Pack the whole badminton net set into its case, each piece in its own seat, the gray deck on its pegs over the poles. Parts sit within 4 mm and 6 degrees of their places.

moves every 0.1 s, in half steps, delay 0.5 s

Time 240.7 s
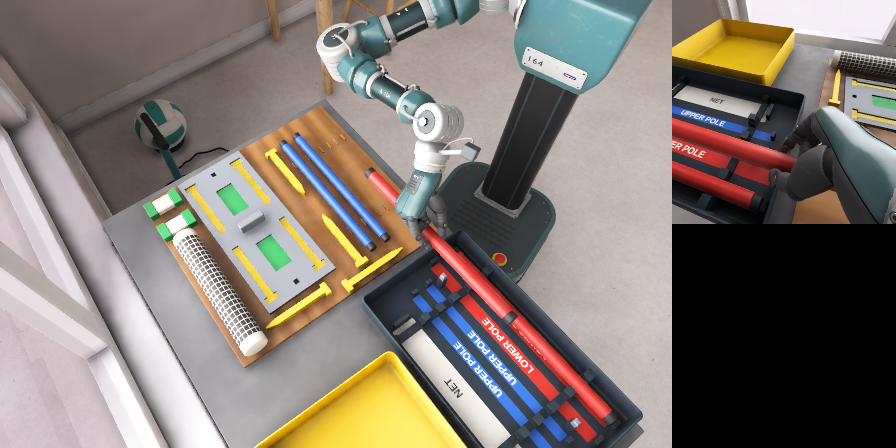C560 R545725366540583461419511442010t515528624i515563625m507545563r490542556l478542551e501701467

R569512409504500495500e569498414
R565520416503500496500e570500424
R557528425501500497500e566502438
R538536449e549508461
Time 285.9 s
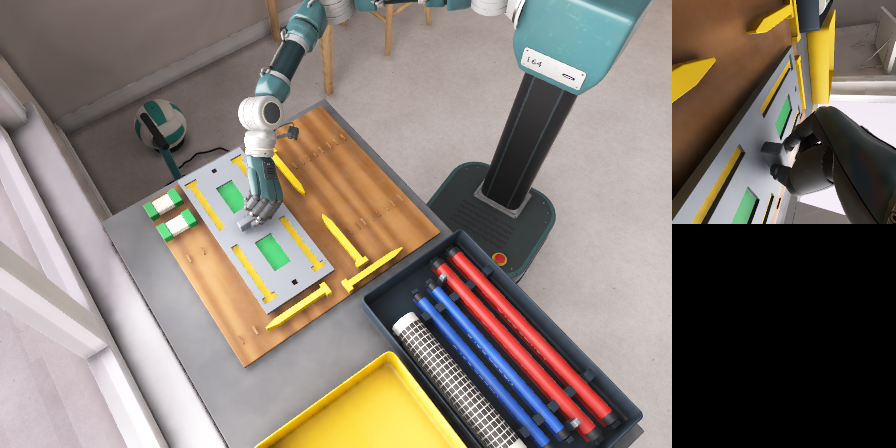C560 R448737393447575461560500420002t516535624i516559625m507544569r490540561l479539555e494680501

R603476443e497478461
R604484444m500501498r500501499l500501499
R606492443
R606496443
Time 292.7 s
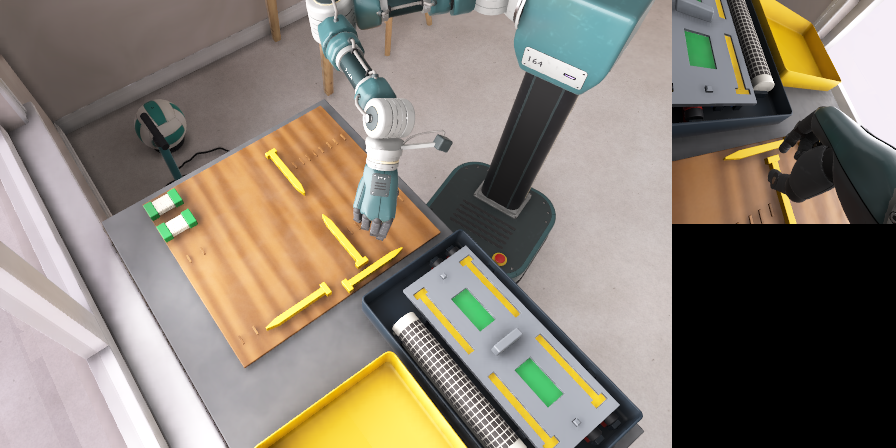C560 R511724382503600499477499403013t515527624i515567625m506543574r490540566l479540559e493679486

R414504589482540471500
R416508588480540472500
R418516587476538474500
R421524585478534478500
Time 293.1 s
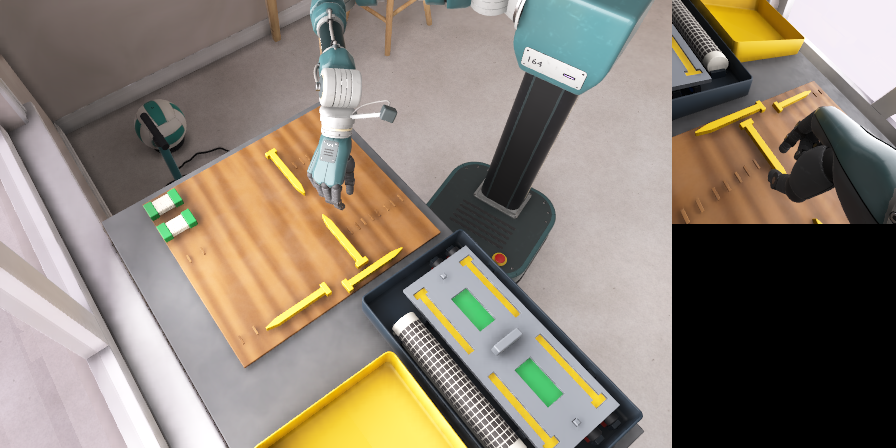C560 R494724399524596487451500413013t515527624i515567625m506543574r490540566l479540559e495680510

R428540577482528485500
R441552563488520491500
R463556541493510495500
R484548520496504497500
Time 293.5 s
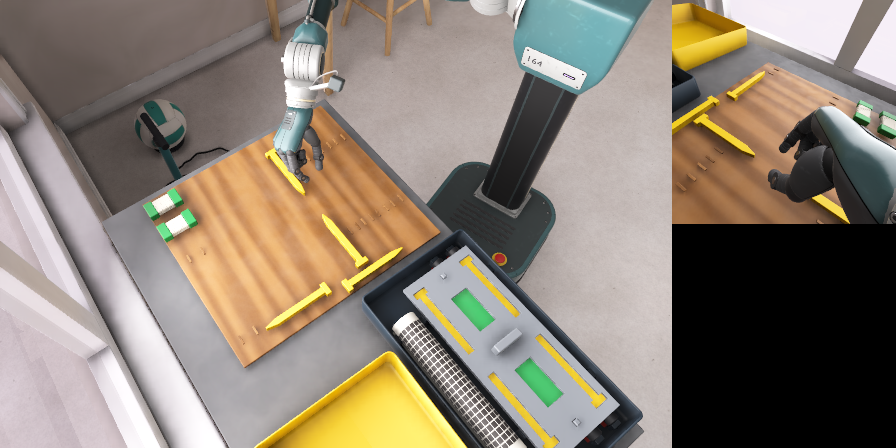C560 R476725416536586465429501430013t515527624i515567625m506543574r490540566l479540559e502676529

R498530505
R503512501
hold
hold
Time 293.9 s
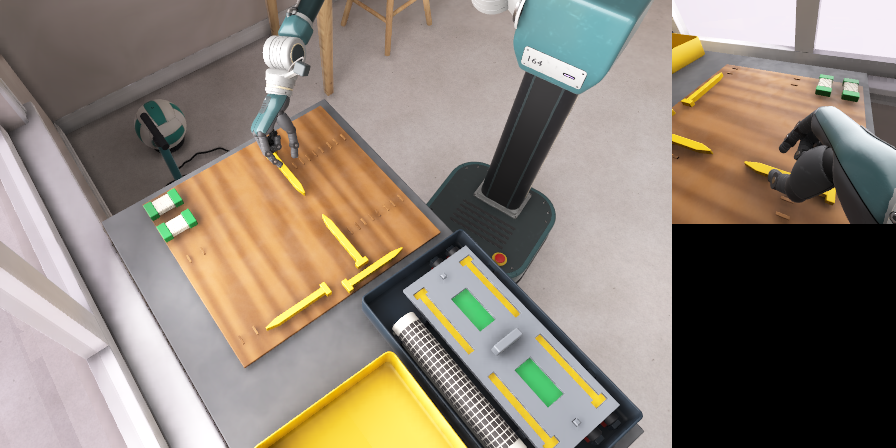C560 R464734429536579451419501441013t515527624i515567625m506543574r490540566l479540559e506674536

R503500498
hold
R504504500t500502500i500498500
R504514503t501512497i502488497m500500498r500500498l500500499
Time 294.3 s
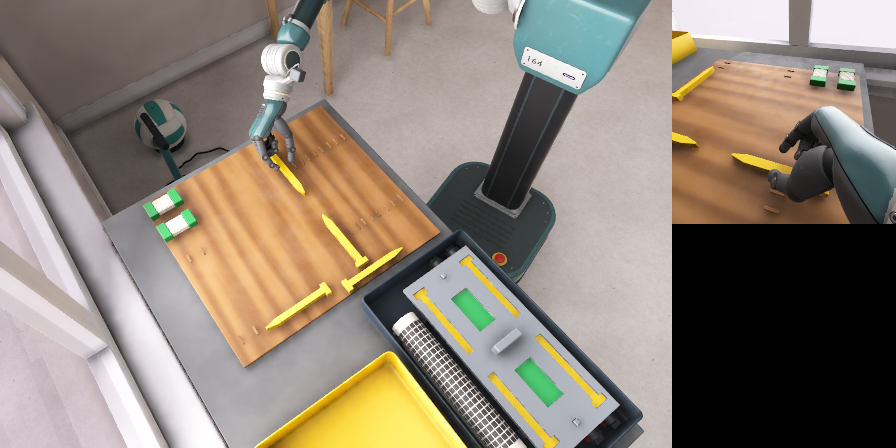C560 R463739430537579450419501442013t515527624i515567625m506543574r490540566l479540559e505675535

R504522503t500503499i501496499m500501500r501500500l500499500
R503522501t499497501i499503501m500500501r500500501
R503516498l500500501
R503512498
R503508498i500501500
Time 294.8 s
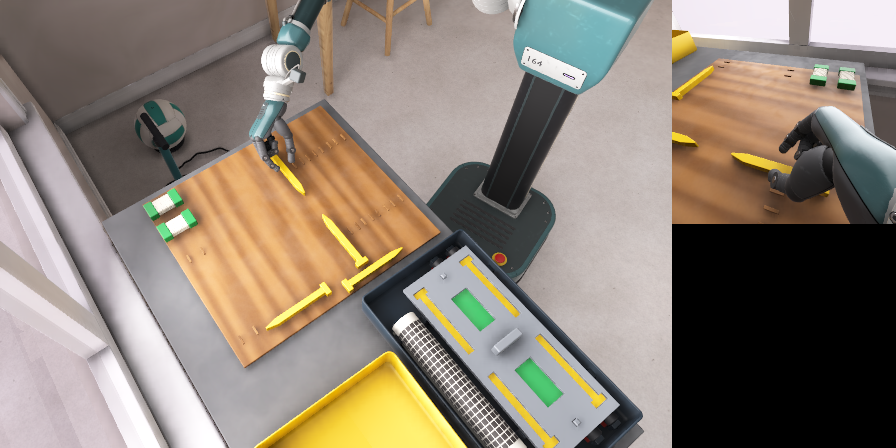C560 R463740430537579450419501442008t516531623i516563625m506543574r490540565l479540559e505675535

hold
hold
hold
hold
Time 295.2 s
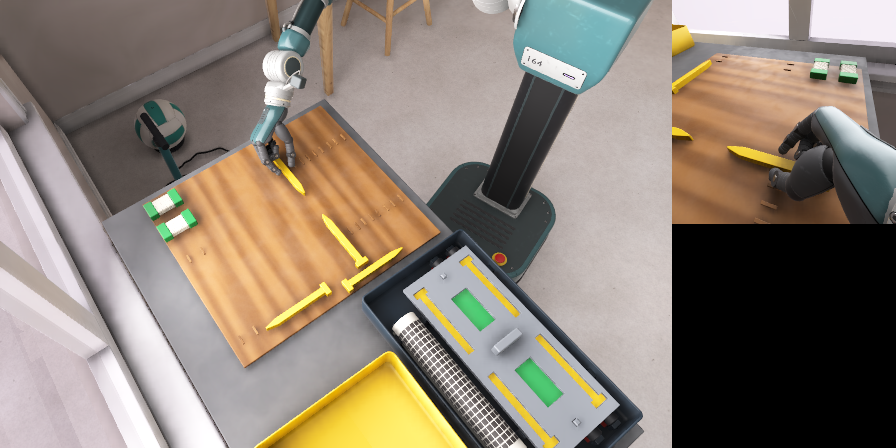C560 R463744430537579450419501442011t515528624i515565625m506544575r490540566l478539559e505677534

hold
hold
R503496498
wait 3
R506498499t500506500i500496500
hold
Ri500495500
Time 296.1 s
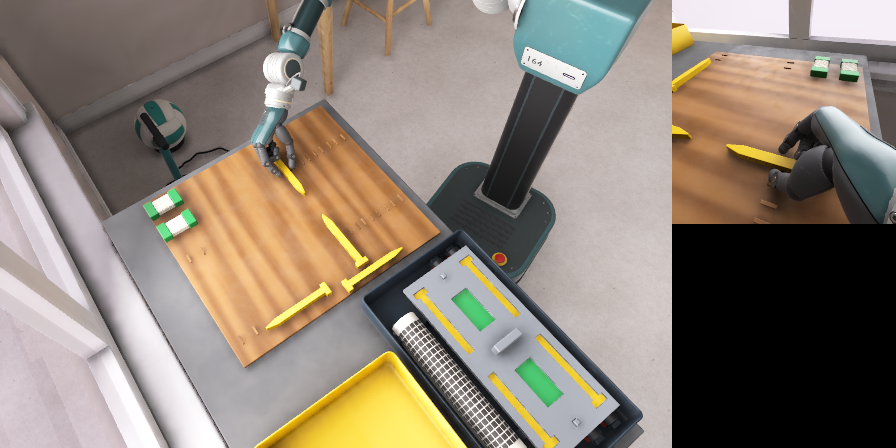C560 R463745430537579450419501442012t515528624i515565625m506544575r490540566l478539560e505677534

Rt500505500i500495500
Rt500504500i500495500
Rt500501499i500498499
Rt501505498i501494498m500500498r500500499l501500499
Rt501510496i502491496m500500497r500500497l501500497
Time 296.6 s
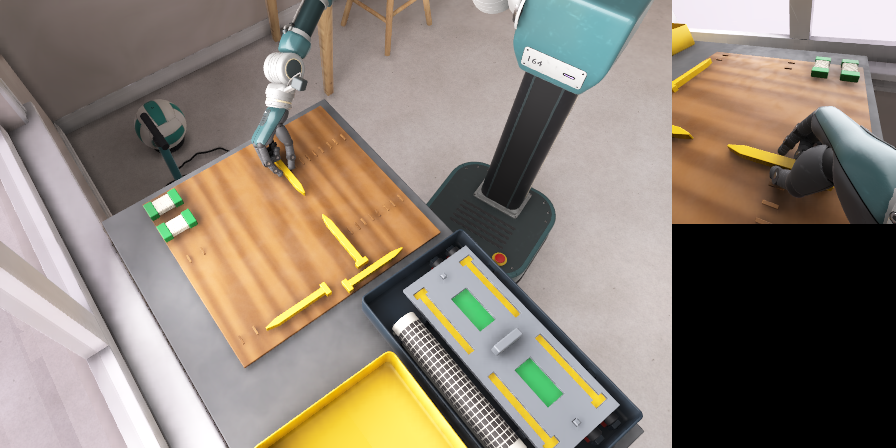C560 R463745430537579450419501442005t515533624i515562625m506543575r490540566l478539560e505677534

R503490498m500500497
R503474498t501510497i501491497m500500497r500500497l501500497
R510450492m500500497r500500497
R520432482m500500497l501501498
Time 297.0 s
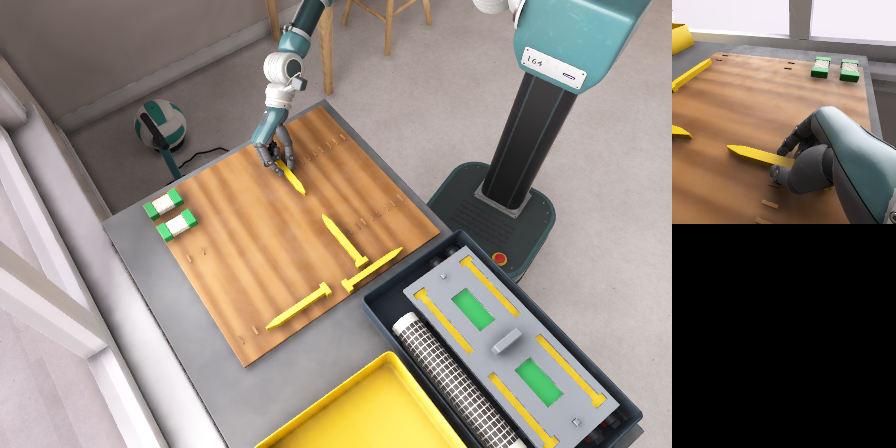C560 R463745430537579450419501442003t515534624i516559625m506544574r490540566l478539559e505677534

R536426462m500500497r500500497l500500498
R553434439
R568450421m500500497r500501497l500500498e482506471
R576466414e477510458
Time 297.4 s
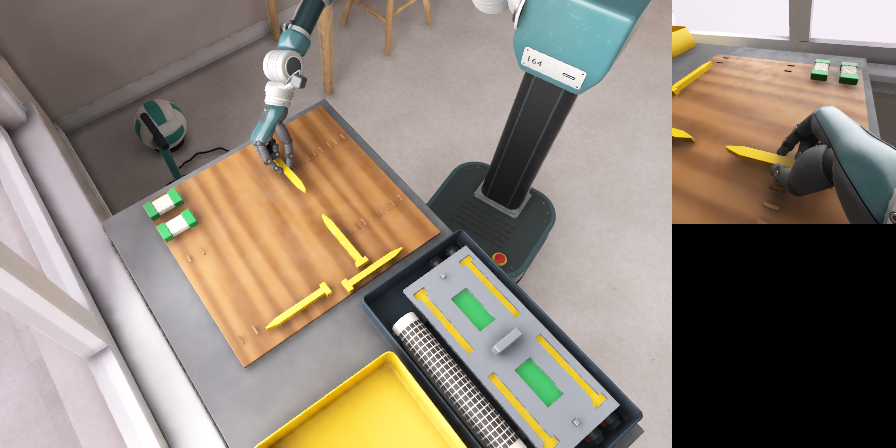C560 R464740429537579450419501442002t515535624i516559625m506544570r490540562l479539556e505676535

R578480413m500500497r500501498l500501498e475512450
R579490412
R578492411
R578496411m500501498r500501499l500501499
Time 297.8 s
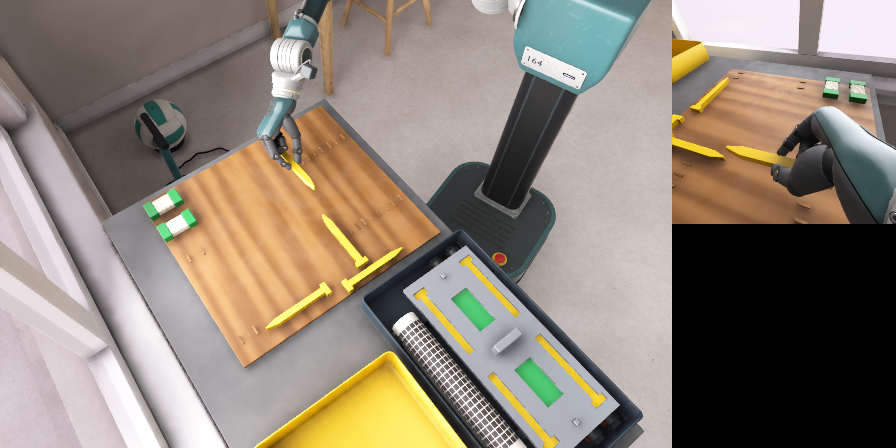C560 R473727418536579451419501442002t515535624i516559625m507544567r490540559l479540553e504675533

R577498412
R578498413
R578498413r499501499
R578498413e491526402
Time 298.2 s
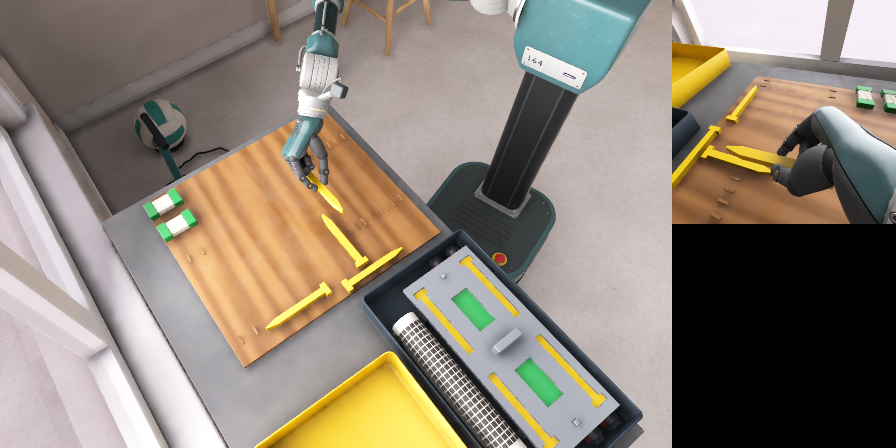C560 R488725400537579451419501442002t515535624i516559625m507544564r490541557l478541552e498679521

R578498411e497524396
R577498412e504522395
R578498413e513526392
R578500413e519520394
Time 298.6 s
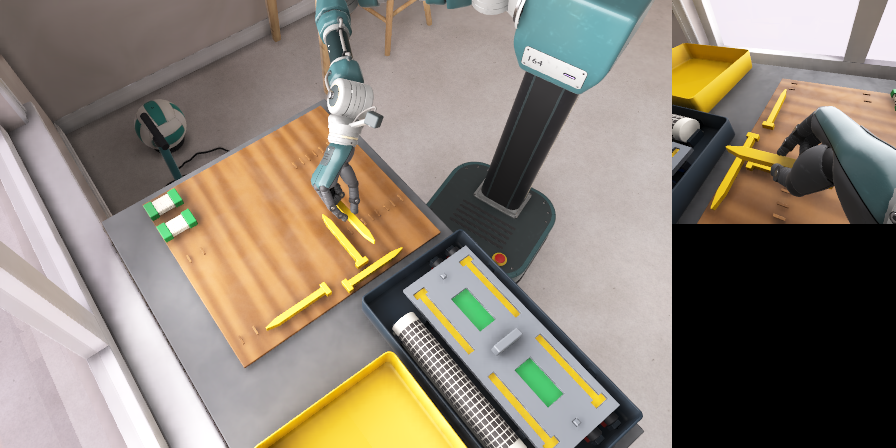C560 R503724382537579451419501442002t515535624i516559625m507545563r490542556l478541551e495686503

R579502412e527518391
R578504413e533516395
R575508417e539516401
R569512423e542514410
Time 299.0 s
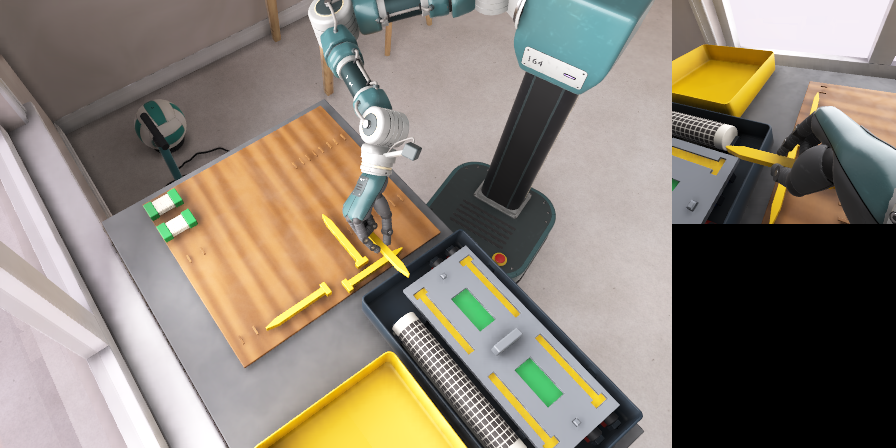C560 R519725364537579451419501442002t515535624i516559625m507545563r490542556l478541551e495691481

R558518436
R539524455
R523524476
R510514492
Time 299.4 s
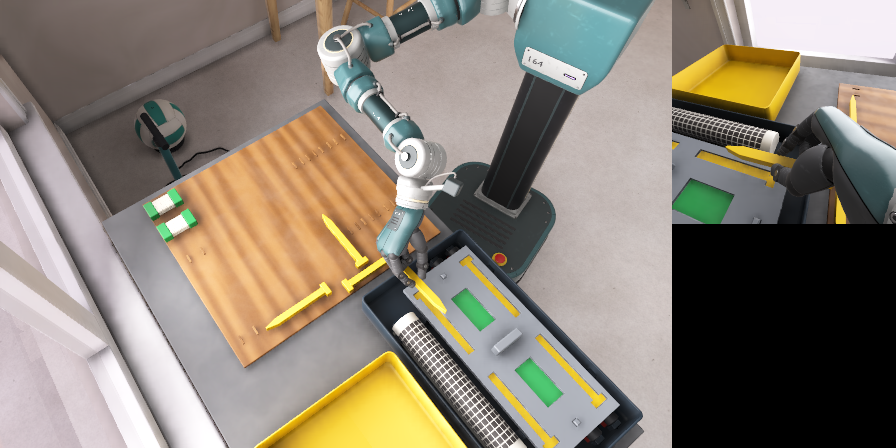C560 R534726346537579451419501441002t515535624i516559625m507545563r490542556l478541551e502694459

R504506500
hold
hold
hold
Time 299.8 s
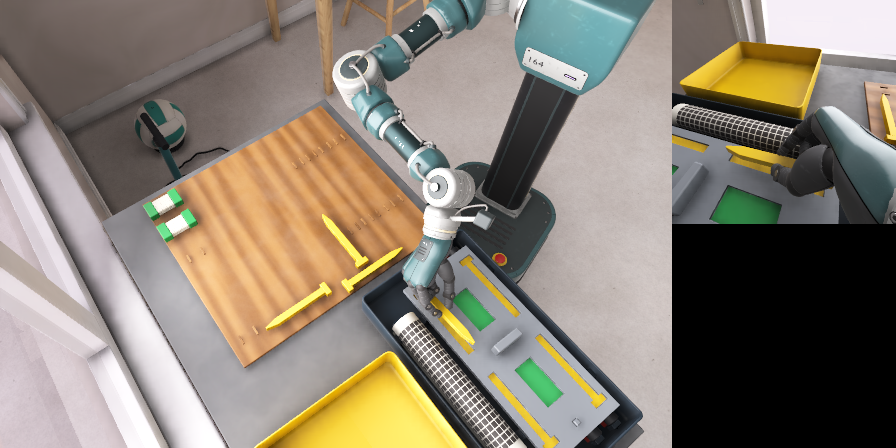C560 R543730336536579451419501441002t515535624i516559625m507545563r490542556l478541551e508697448

R503502501501502502500
R503506501499504503500
R504510500500504504500
R504510500500504504500
R503510501
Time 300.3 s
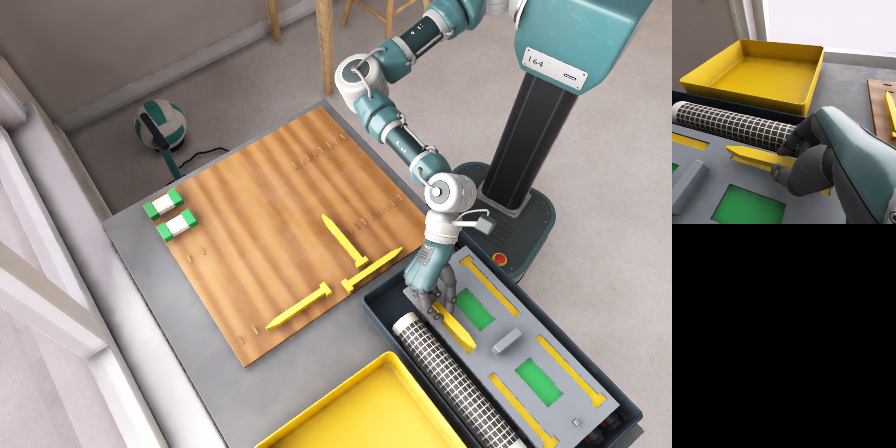C560 R543731336536579451419501442002t515535624i516559625m507545563r490542556l478541551e509698448

R504512503
R501510502
R503508501
R503506501
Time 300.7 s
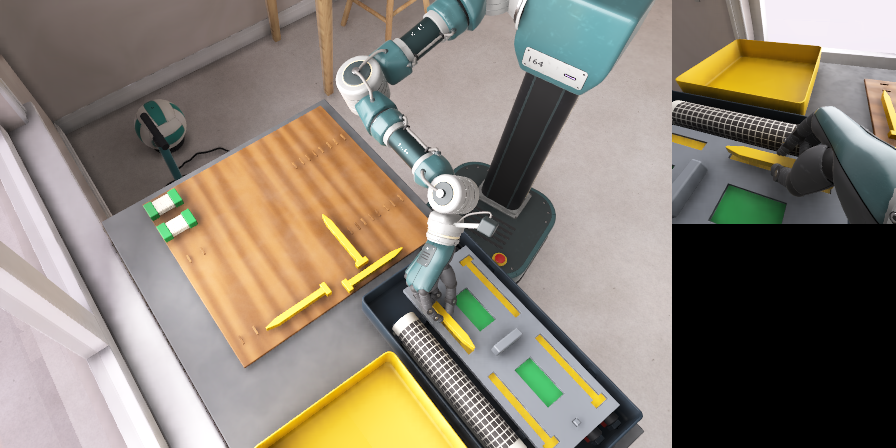C560 R543733335533580450417499444002t515535624i516559625m507545563r490542556l478541551e510699447

hold
hold
R503494501499502503500
R503486501497502504500
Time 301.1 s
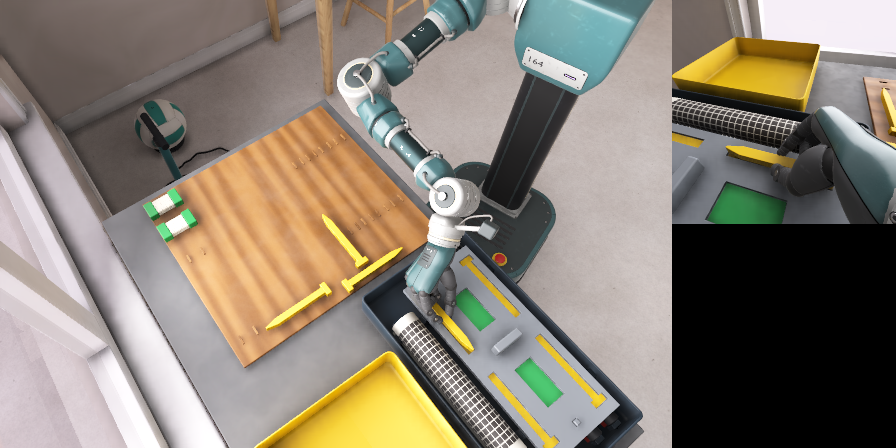C560 R543735336533580450417499444002t515535624i516559625m507545563r490542556l478541551e510700448

hold
hold
R502498499
hold
